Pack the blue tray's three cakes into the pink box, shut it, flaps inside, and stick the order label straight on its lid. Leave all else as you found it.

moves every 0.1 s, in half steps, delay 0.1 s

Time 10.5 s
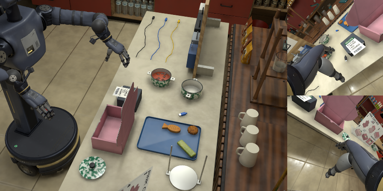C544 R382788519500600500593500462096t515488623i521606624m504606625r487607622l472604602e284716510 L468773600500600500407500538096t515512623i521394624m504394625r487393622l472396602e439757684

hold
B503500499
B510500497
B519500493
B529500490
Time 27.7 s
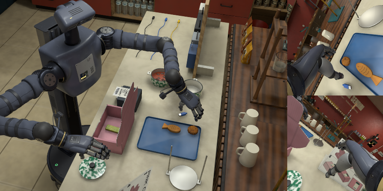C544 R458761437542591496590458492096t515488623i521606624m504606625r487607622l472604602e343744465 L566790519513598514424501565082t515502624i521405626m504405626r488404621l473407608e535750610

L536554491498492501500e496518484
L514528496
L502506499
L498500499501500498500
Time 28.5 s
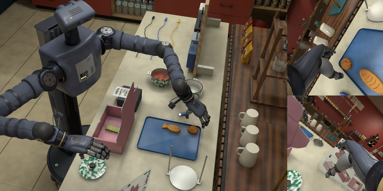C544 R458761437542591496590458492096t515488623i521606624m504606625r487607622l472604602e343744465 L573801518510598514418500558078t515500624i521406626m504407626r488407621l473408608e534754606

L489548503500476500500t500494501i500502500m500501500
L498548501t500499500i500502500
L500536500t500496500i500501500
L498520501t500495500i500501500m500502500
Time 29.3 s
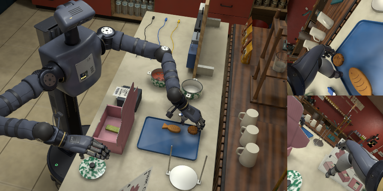C544 R457761437542591496590457492096t515488623i521606624m504606625r487607622l472604602e343744465 L568812520508598515411500546073t515497625i521409626m504408625r488408621l473409608e533761604

L495510505
L500518500
L501516498
hold
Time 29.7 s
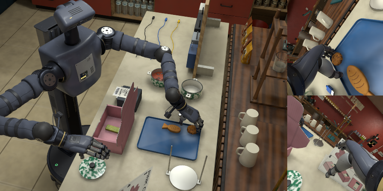C544 R457761437542590496590457492096t515488623i521606624m504606625r487607622l472604602e342744465 L567814520509598515411501546075t515498625i520407625m504408625r488408621l473409608e533762605

Li501502500
Li501503500
hold
Lt500497500i500504500m500504500r500505500l500505501
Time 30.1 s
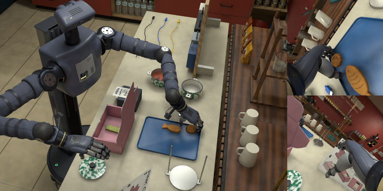C544 R458761437542591496590458492096t515488623i521606624m504606625r487607622l472604602e343744465 L567815520508598516411500546074t515498625i521409625m504408625r488408621l473408608e533762605

L502498499t500496500i500506500m500505500l500506501
L507498498m500505500r500505500l500504500
L507500498t500496500i500505500m500505500r500505500l499499499
L507500498t500496500i500505500m500505500r500505500l499497498
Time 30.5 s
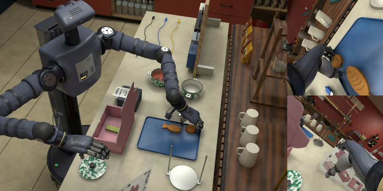C544 R458761437542591496590458492096t515488623i521606624m504606625r487607622l472604602e343744465 L568815520508598516411500546065t515494625i521415625m504414625r488414621l474417611e533762605

L507500498i500505500m500505500r500505500l499497498
L505498497t500496500i500505500m500505500r500505500l499492498
Lt500496500i500505500m500505500r500505500
L501500498t500496500i500505500m500505500r500505500
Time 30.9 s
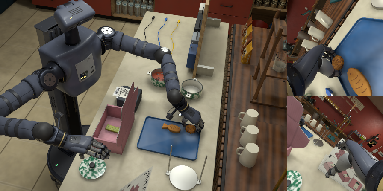C544 R458761437542591496590458492096t515488623i521606624m504606625r487607622l472604602e343744465 L569815519508598516411500546054t515490625i521421625m504420625r488420621l473414610e533762604

Lt500496500i500505500m500505500r500505500
Lt500501500i500499500m500505500r500505500
Li500499500m500505500r500505500
Lt500498500i500501500m500500499r500504500
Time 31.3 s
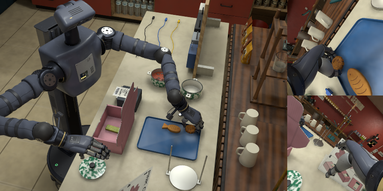C544 R458761437542591496590458492096t515488623i521606624m504606625r487607622l472604602e343744465 L569815519508598515411500546049t515488625i521424625m504425625r488426621l472410609e533762604

Lt500492500i500504500
Lt500491500i500505500m500499500
Lt500493499m500502500
Li500505499m500504500r500501500
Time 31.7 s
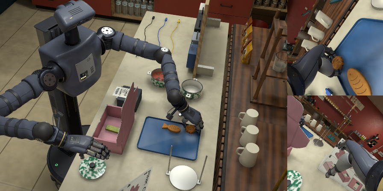C544 R457761437542591496590458492096t515488623i521606624m504606625r487607622l472604602e343744465 L569815519508598516411500546047t515487625i521424626m504424625r488430621l472410609e533762604

L499496502t501494499
L499476502r500501500e503482503
L496450501m500502500e505468505
L474432503
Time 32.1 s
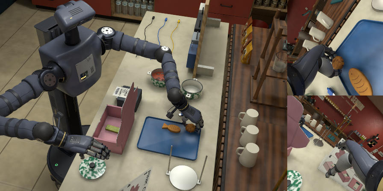C544 R458761437542591496590458492096t515488623i521606624m504606625r487607622l472604602e343744465 L569812519508598515411500546045t515486624i521426625m504426625r488431621l472410609e533761604

L451418505
L433406508500502500500
L421400509t500493500i499505500m500503500r500501500
L414396509500504500500e500448500
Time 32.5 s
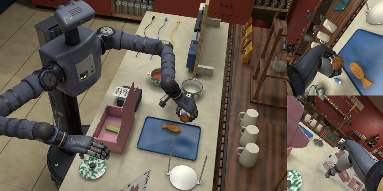C544 R458761437542591496590458492096t515488623i521606624m504606625r487607622l472604602e343744465 L560796520509599515412501547045t515486624i521426625m504426625r488431621l472410609e534753606

L412396509e496440493
L412396511501504502500
L412398511501506502500e487430486
L412396509e478398490
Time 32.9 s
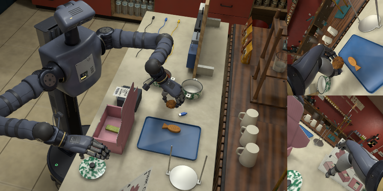C544 R457761437542591496590458492096t515488623i521606624m504606625r487607622l472604602e343745465 L538770523509599514413501550043t515485625i521427626m504427626r488432621l472410609e534741605

L410398510502504501500e466376497
L406398511502506501500e452368501
L401400512e441374504
L397406513499504502500e435388503
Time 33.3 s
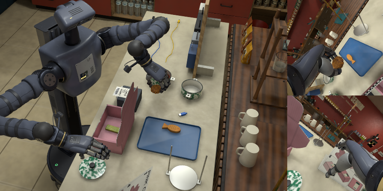C544 R458761437542591496590458492096t515488623i521606624m504606625r487607622l472604602e343744465 L518748525510598515415501553042t515485625i521427626m504427626r488432621l472410609e526716605

L392420514499506502500e429400503
L382448515502506501500e428416497
L373482515502506501500e430434491
L378528512499506502500e448460477
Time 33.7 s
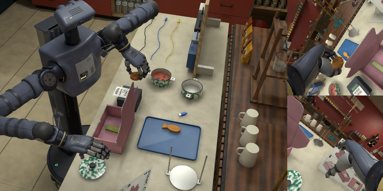C544 R458761437542591496590458492096t515488623i521606624m504606625r487607622l472604602e343744465 L493734529511598514417501556042t515485625i521427626m504428626r488432621l472410609e511694605

L390568509499506502500e465484461
L416602504499506502500t499493499i500506499m500504499r500503500e479504448
L444624499500506500500e491520442
L475632493502506501500
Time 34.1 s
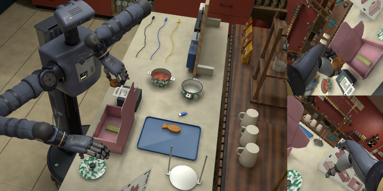C544 R457761437542591496590458492096t515488623i521606624m504606625r487607622l472604602e342744465 L471751530511598513420501560041t514484625i521428626m504428626r488433621l472410609e502689597

L497632487501506502500e520556437
L513628483499504502500e524564442
L519622484e518560449
L515596490498502499500e517556461
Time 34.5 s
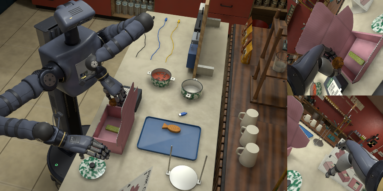C544 R457761437542591496590457492096t515488623i521606624m504606625r487607622l472604602e342744465 L471776527511598514422500562041t514484624i521428626m504429626r488435621l472410609e505700584

L510566494e525560472
L505534497e519542484
L502512499500500500500t501492499i500504499
L500500500
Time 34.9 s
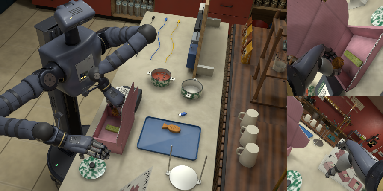C544 R458761437542591496590458492096t515488623i521606624m504606625r487607622l472604602e343744465 L473792526511598513422500563041t514484624i521428626m504429626r488435621l472410609e509711577

hold
hold
hold
L501518504e512526493
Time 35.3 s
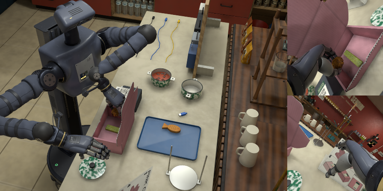C544 R457761437542591496590457492096t515488623i521606624m504606625r487607622l472604602e343744465 L473792526511598513422500563040t514484624i521428625m504429626r488435621l472410609e509711577

L502540509e524554488
L504562509e530580483
L504574509e530590483
L502570509e521588485
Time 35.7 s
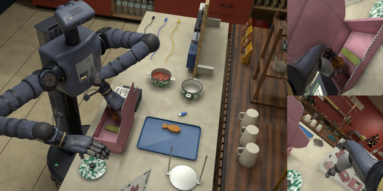C544 R457761437542591496590457492096t515488623i521606624m504606625r487607622l472604602e343744465 L473800527511598513422500563040t514484624i521428625m504429626r488435621l472410609e513722574

L500556506e517578492
L499542504e513558497
L499530502e505538497
L500516500
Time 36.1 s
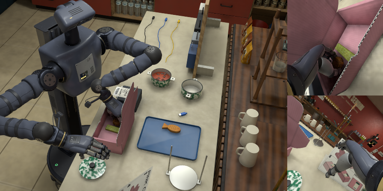C544 R458761437542591496590457492096t515488623i521606624m504606625r487607622l472604602e343744465 L474813528511598514422500563040t514484624i521428625m504429626r488435621l472410609e516739572

hold
hold
hold
Lt501497500i500502500m500502499
Lt500499500i500501500m500501500
